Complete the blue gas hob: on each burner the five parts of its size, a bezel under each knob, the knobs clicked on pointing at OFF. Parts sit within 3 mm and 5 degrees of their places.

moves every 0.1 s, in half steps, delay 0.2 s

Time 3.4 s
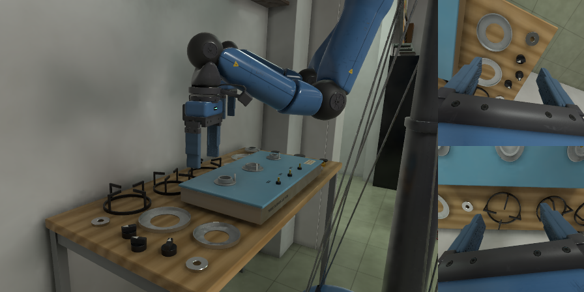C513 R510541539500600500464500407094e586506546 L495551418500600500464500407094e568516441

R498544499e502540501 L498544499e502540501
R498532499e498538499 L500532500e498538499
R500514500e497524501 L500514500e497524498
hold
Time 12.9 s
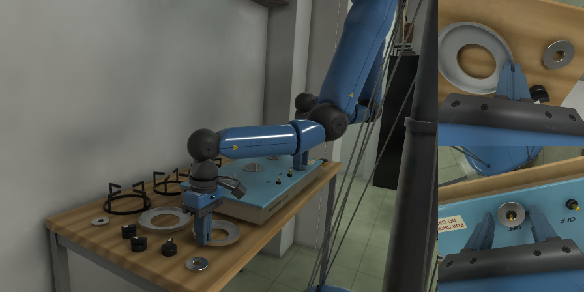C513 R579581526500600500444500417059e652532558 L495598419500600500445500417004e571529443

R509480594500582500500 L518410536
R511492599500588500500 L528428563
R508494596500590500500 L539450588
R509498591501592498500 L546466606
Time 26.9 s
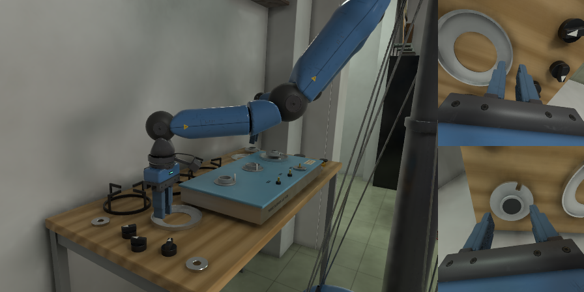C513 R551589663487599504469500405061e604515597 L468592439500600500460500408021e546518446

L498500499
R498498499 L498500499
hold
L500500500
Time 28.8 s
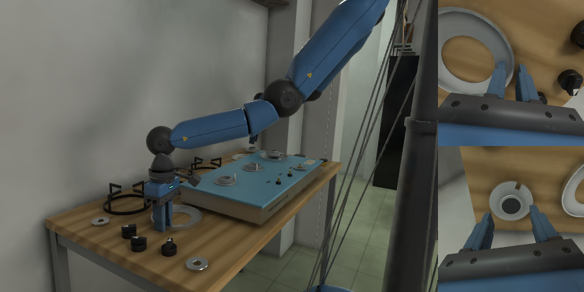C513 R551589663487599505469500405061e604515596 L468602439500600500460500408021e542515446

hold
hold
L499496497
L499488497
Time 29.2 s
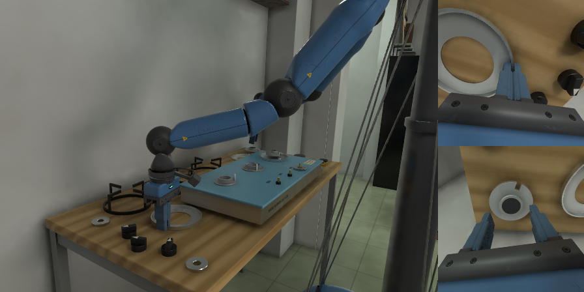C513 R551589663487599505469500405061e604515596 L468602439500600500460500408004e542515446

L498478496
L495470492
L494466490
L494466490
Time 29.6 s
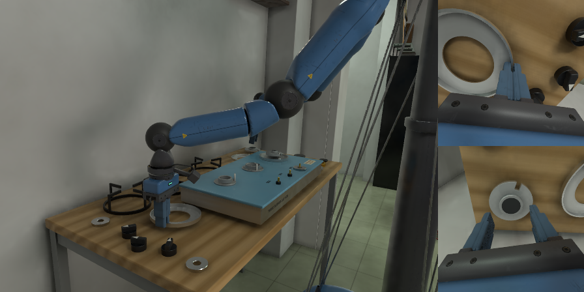C513 R551589663487599505469500405061e604515596 L467598438500600499460499408004e543516446

L495476492
hold
hold
hold
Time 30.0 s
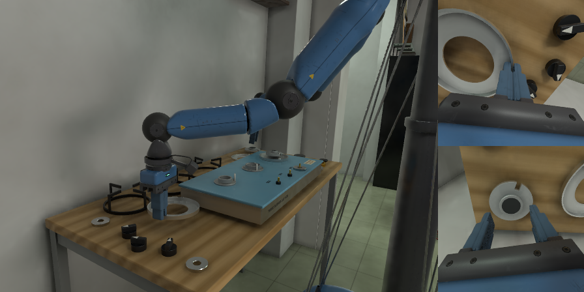C513 R551589663487599505469500405061e604515596 L466593436500600500460499408004e544516445

L502484501
L502466501
L503442502
L507424509
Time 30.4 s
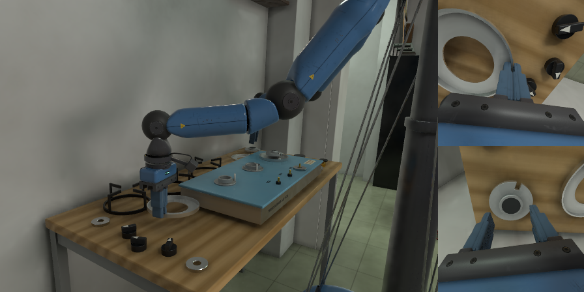C513 R551589663487599505469500405061e604515596 L466591436500600499460499408004e544516445

L525426529
L546438553
L567454575
L579470591
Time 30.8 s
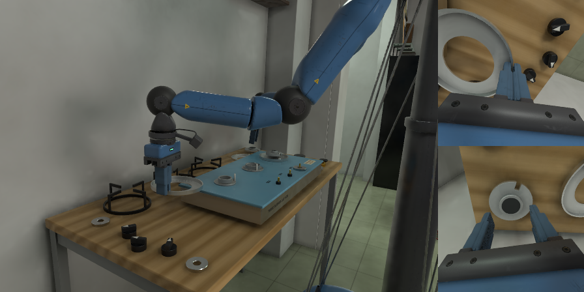C513 R551589663487599505469500405061e604515596 L470576441499600499460499408004e548519447

L585486597
L588496599
L587502600
L587502600
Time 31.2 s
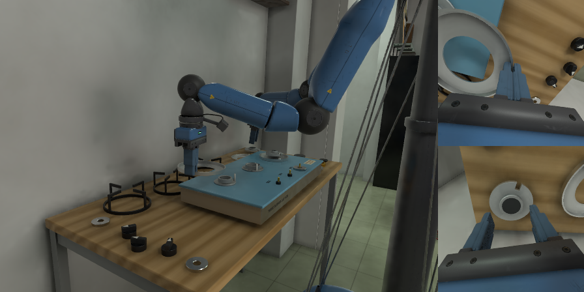C513 R551589663487599504469500405061e604515596 L487570461499600499460499408004e563527453

L587502600
L587502600
L587500600
L585500597
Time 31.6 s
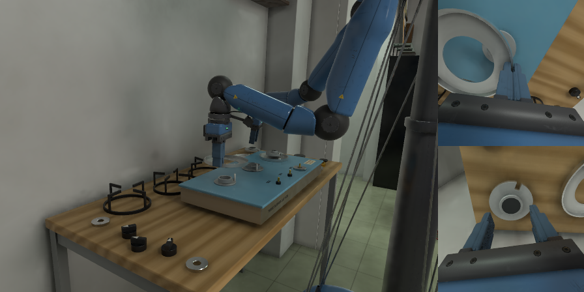C513 R551589663487599505469500405061e604515596 L506570483499600499460499408004e578531457

L576506587
L564510573504500498500
L544512552
L526512531
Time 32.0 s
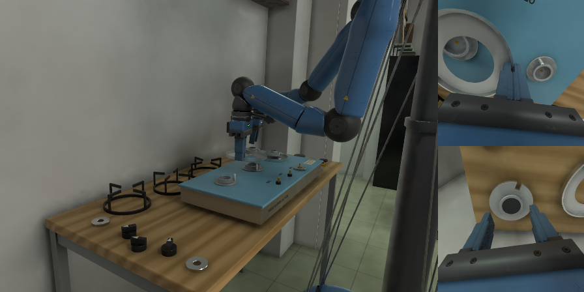C513 R551589663487599505469500405061e604515596 L523571502499600499460499408004e586533459

L512508514
hold
L502498501
hold
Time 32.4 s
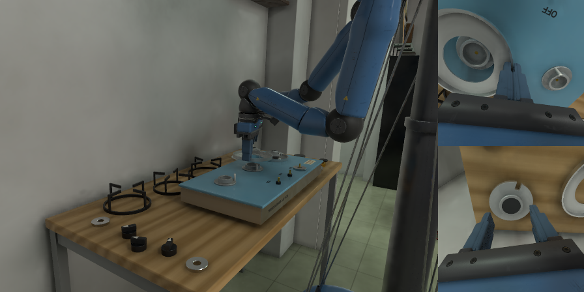C513 R551589663487599505469500405061e604515596 L528573508500600500460500408004e588533459

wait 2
R500506500 L500516500
R500514500 L502532501
R501520498 L503538499
R501522498 L503534499
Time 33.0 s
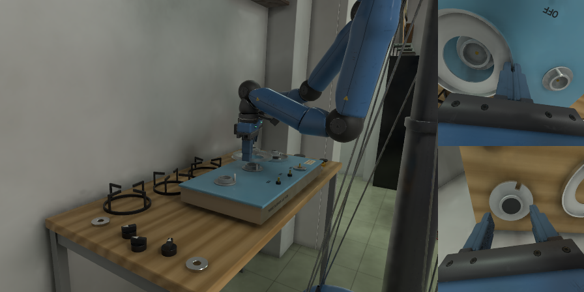C513 R551589663487599505469500405061e604515597 L528574509500600500460500408004e588533459

R501522498 L500528500
R500518500 L500518500
R500516500 L500512500
R500514500 L500510500
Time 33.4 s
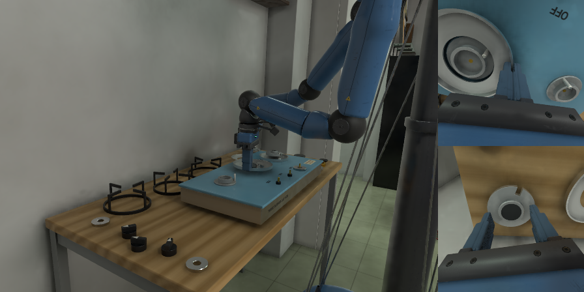C513 R551594663487599504469500405061e603514598 L528582509500600500460500408004e589533458

R500510500 L500508500
hold
hold
R500500500499500502473 L500502500497498501512
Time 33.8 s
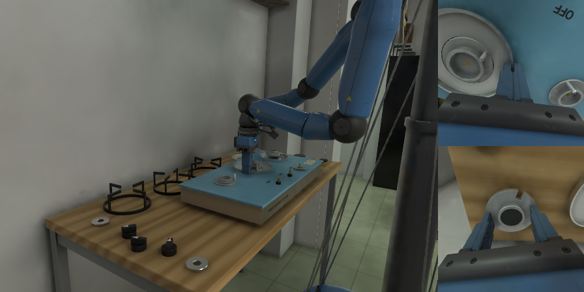C513 R551597663487599504469500405061e602512599 L528584509500600501460501408004e590533457

hold
R500498500500500500500
hold
L502502501500500500500
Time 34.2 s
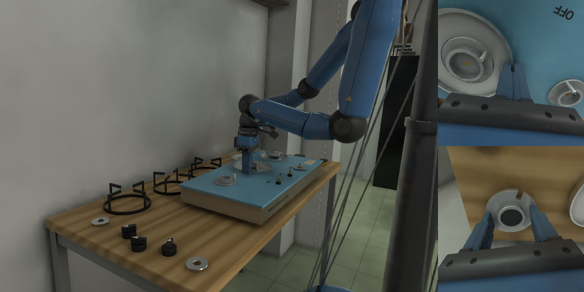C513 R551597663486599504469500405061e603512599 L528584508500600500461500408008e590533457

hold
hold
hold
R499488497 L500486500
R497474489 L499470497500500500540
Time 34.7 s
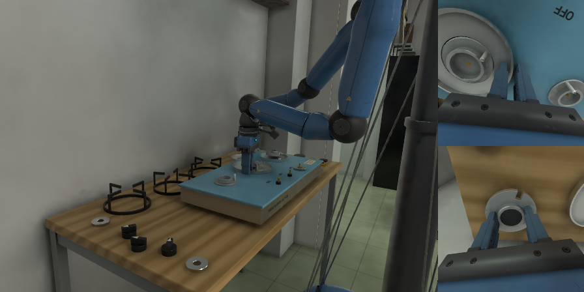C513 R551597663487599504469500405044e603513599 L529584509500600500461500408016e590533457

R493460461500502500500 L498450492500500500540
R491450429500504500500 L493440480500500500540
R488450402500506500500 L484456449500502500540
R484452386500510500500 L474480417500504500540
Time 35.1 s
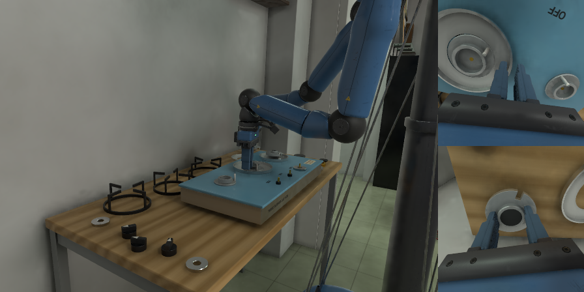C513 R550592659487599504468500405044e605517594 L528578508500600500461500408016e589533458

R482454378500510500500 L466494392500504500527
R480454377498512499500 L461498377500504500500
R480456377498514499500 L458500371498506499500
R482460378500514500500 L458502371497506501500
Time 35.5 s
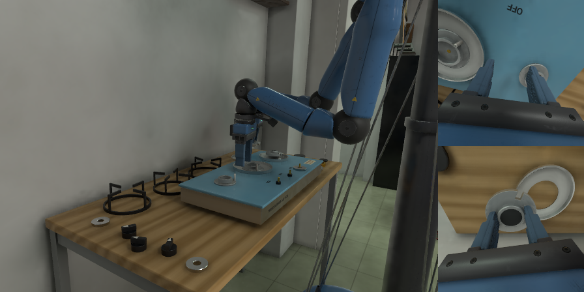C513 R547582635487599506462500407044e611527576 L523572491500600501459500409060e591533454

R483466376499514502500 L457510372499506502500
R482470373497514501500 L457520372499508502500
R480474372498514499500 L459530373497508501500
R479476371498514499500 L459536373497506501500
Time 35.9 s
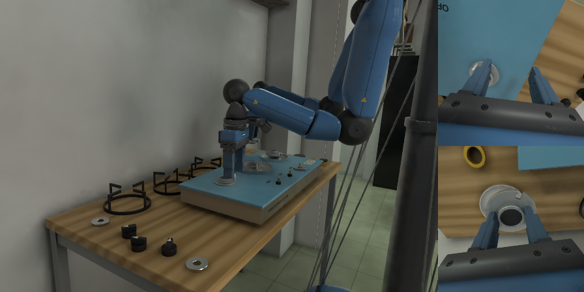C513 R543573608487599507452501412044e617531563 L514573463500600501455501411064e590533452

R479478371499514502500 L458542375497506501500
R480480372499514502500 L457544377497506501500
R480488372498514499500 L459544376497506501500
R480494369498512499500 L460544379499506502500
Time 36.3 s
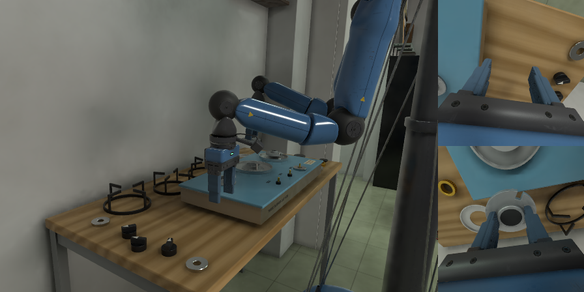C513 R538567580488599509443500418044e620532556 L505580435500600501450501413064e583532449

R480500369498512499500 L463540390499506502500
R479504371499512502500 L468534404
R480506384499508502500 L477524433497502501500
R485506403497506501500 L486514461
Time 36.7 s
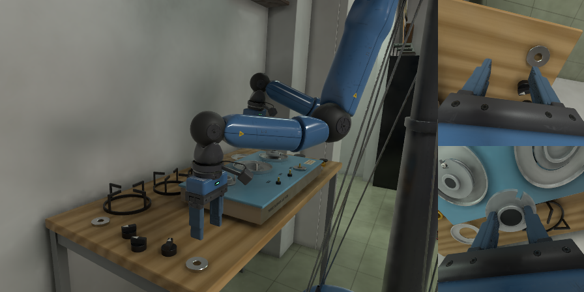C513 R535566552490599509435501424044e617531550 L496590410500600501446501416064e570529440

R489506433 L494506483
R494506459500502500500
R497504482
hold
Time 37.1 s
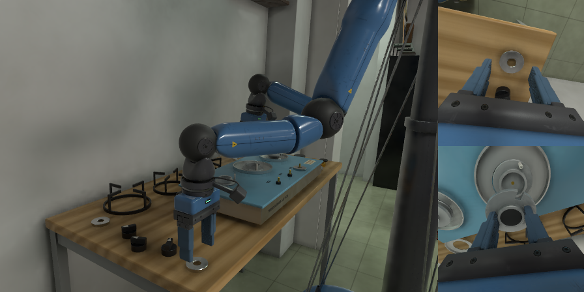C513 R531567530490599510432500427044e612530545 L493594399500600500445500416064e564526435

hold
hold
R511508490 L500506500
R520518482 L500514500
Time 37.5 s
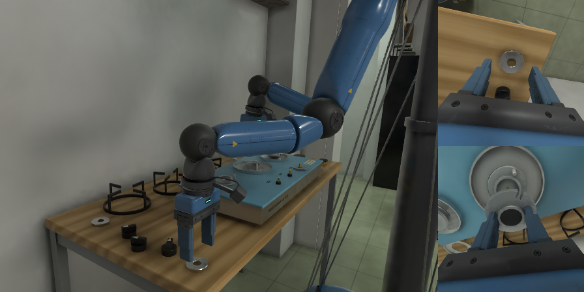C513 R531568528490599510431500427044e611530544 L493594399500600500445500416064e564526435

R522526483 L500518500
R517528487 L500520500
R510526492 L500520500
R504522498 L500518500
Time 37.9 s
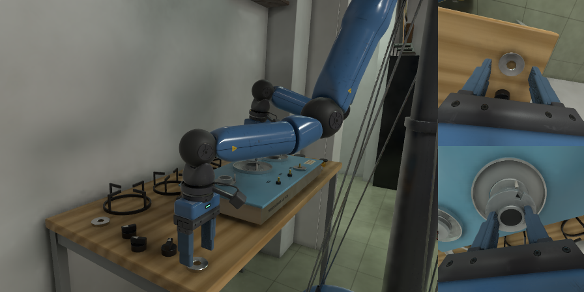C513 R535573525490599510431500427044e614531544 L493597399500600500445500416064e564526434

R500516500 L500516500
R500512500 L500514500
R500506500 L500510500
hold
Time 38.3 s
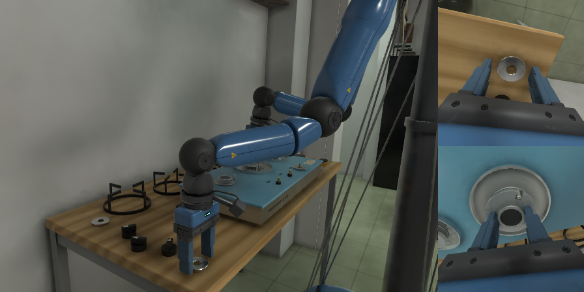C513 R535578524490599510431500427044e616531544 L493601399500600500445500416064e563525434

hold
R500502500498500499512 L500498500500500500473
hold
hold
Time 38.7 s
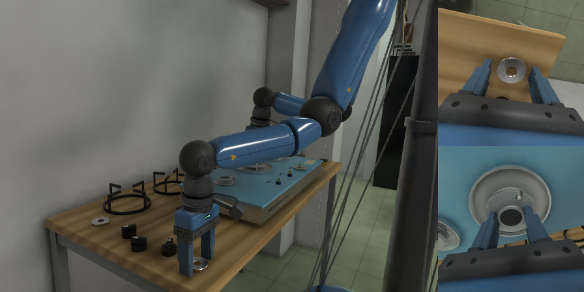C513 R535578524490599510431500427044e616531544 L493602399500600500445500416064e563525434

hold
hold
L500500500
hold
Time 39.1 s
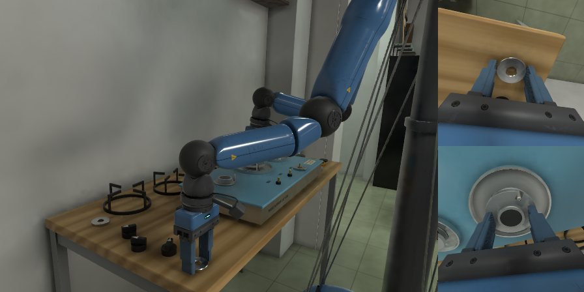C513 R535578524490599509431500427056e616531544 L493602399500600500445500416047e563525434

hold
R502486504 L501488503
R508472510 L506474510
R524466530 L519460530
R544466556 L536454554
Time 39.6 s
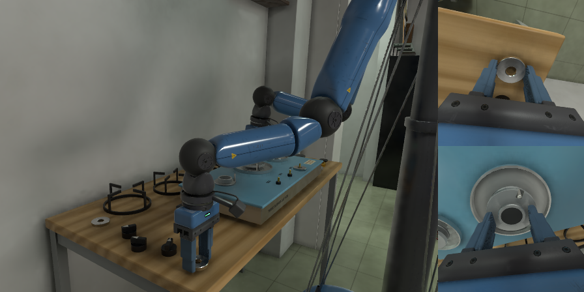C513 R535576525490599509431500427056e616531544 L493600400500600500445500416046e563525434

R563476579498502499500 L549450578
R576488596498504496500 L559448593
R581494603498504496500 L564450600
R581496603498502496500 L564452600
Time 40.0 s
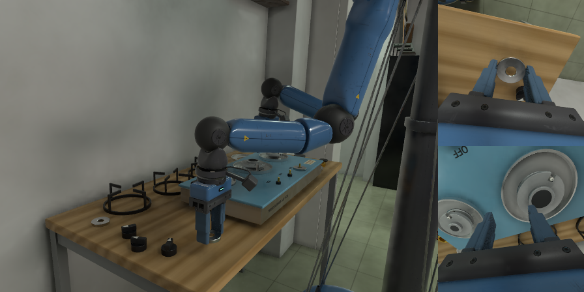C513 R546570539491599508431499428056e625533549 L501590413499600499445499416046e574530441

R580498601498504496500 L564456600
R580498601496504495500 L564464603
R581498603497504494500 L565474606
R581498603499504495500 L567482607
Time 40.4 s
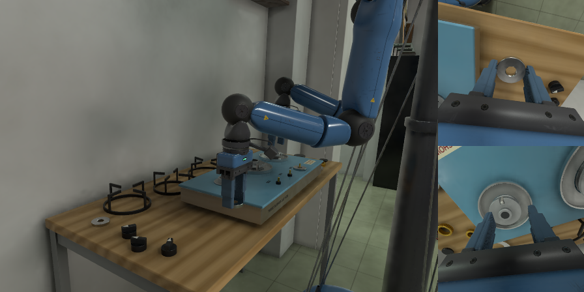C513 R564569561493600505429499430056e642533551 L515580435499600499445499416046e591533450

R579498602499504495500 L567486607
R580496605499504495500 L569486608
R580496605498502496500 L569486608
R577498601498502496500 L565488606
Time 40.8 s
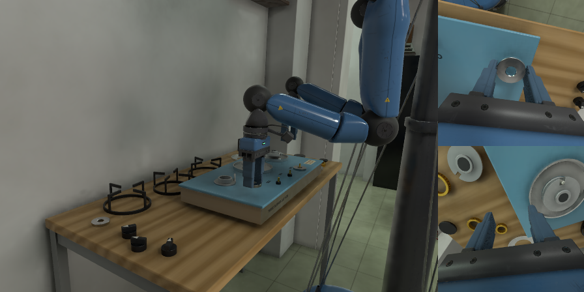C513 R582569584497600502427499432056e650532545 L530575459499600499445499416046e606533450

R569498592 L558494595
R560498580502502497500 L548502580
R543498558 L535506555
R524500535 L522508534
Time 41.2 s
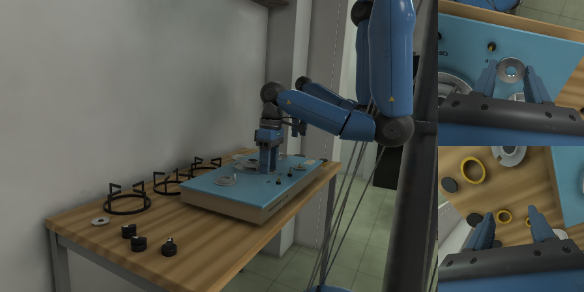C513 R598568605498600500426499433056e644533542 L543573480499600499445499416046e612532444

R510500518503500499500 L510506515
hold
hold
hold
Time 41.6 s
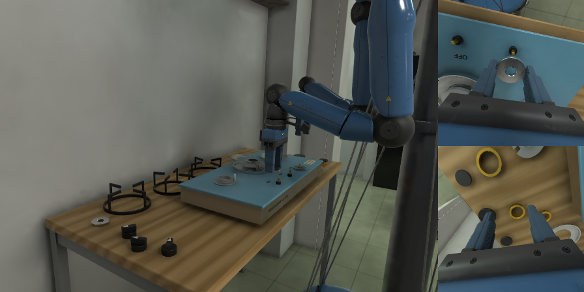C513 R603568611499600501425500433056e640533544 L547575487500600500445500416046e611532441

L510510494
L521522489
L522530487
L516532489
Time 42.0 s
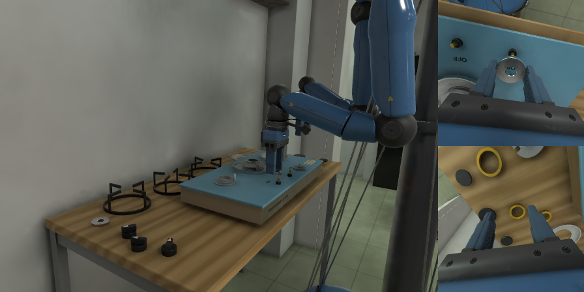C513 R603568612499600501425500433056e641533544 L548576486500600500445500416046e612532441

L509526493
L501520498
L499514502
L499512502500500500513
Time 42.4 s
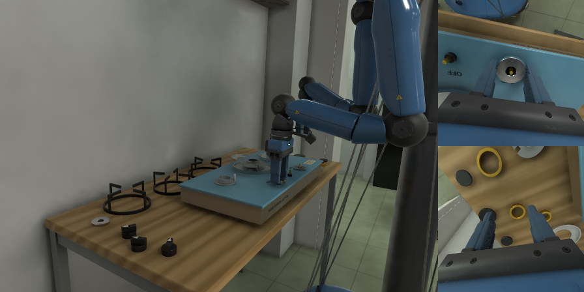C513 R603568611499600501425500433056e641533544 L551582484500600500445500416046e616531438

L500506500
hold
hold
hold
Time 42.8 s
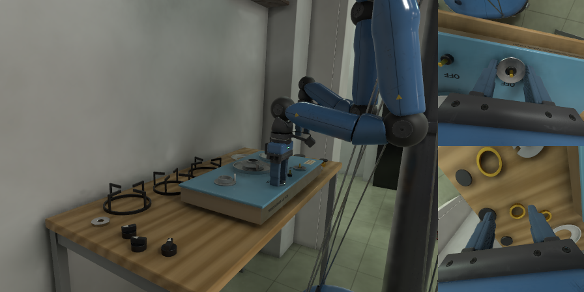C513 R603568611499600501425500433056e641533544 L551584484500600500445500416049e616531438

hold
L500498500
L500486500
L497472498500500500470
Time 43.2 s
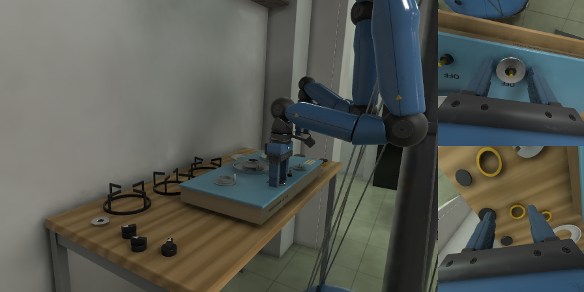C513 R603568611499600501425500433056e641533544 L551585484500600500445500416059e616531438

L486456489502498501500
L471448478502496501500
L445462460502494501500
L421484441499492502500
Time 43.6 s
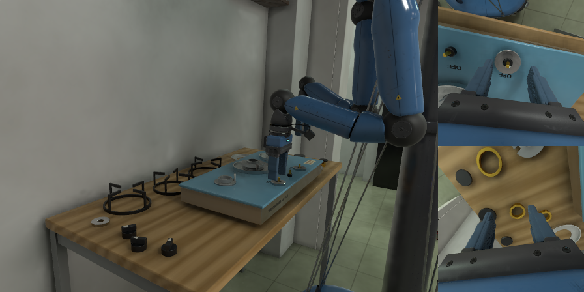C513 R603568611499600501425500433056e641533544 L549577482499600501446500416059e616531439

L404502431501490503500
L397512427501488503500
L394514423500486504500
L394514423500484507500
